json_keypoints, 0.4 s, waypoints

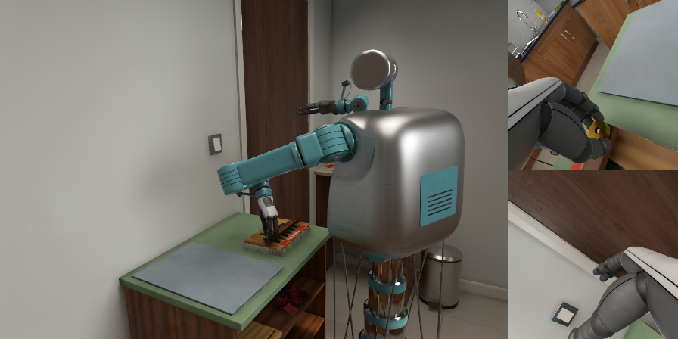R 464 -29 507, 38 93 -3, 90 -37 -23, 96, tips 15 -12 123, 21 106 124, 4 106 125. L 315 272 71, 0 0 -100, 99 -13 0, 22, tips 15 -28 124, 24 -65 125, 6 -65 126. Base. Camera -719 957 615, 83 -51 -23, -53 -85 -4
{"right": {"points": [418.5, -139.8, 510.8, 411.4, -7.0, 520.1, 515.8, -50.2, 493.7], "thumb": [15.0, -12.0, 123.1], "index": [21.2, 105.6, 124.3], "middle": [4.0, 106.3, 125.3]}, "left": {"points": [314.9, 272.1, 190.6, 336.1, 269.3, 70.7, 294.3, 274.7, 70.6], "thumb": [15.3, -28.1, 124.3], "index": [24.1, -65.3, 125.1], "middle": [6.4, -65.2, 125.6]}, "base": [0.0, 0.0, 0.000]}

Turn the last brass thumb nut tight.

{"right": {"points": [418.5, -139.4, 510.9, 411.2, -6.6, 520.0, 515.6, -49.8, 493.7]}, "left": {"points": [314.6, 273.1, 191.3, 327.4, 268.0, 71.3, 302.3, 278.4, 71.3], "thumb": [16.4, -38.4, 121.4], "index": [23.3, -60.7, 123.7], "middle": [6.4, -59.7, 123.8]}, "base": [-0.1, -0.1, 0.000]}
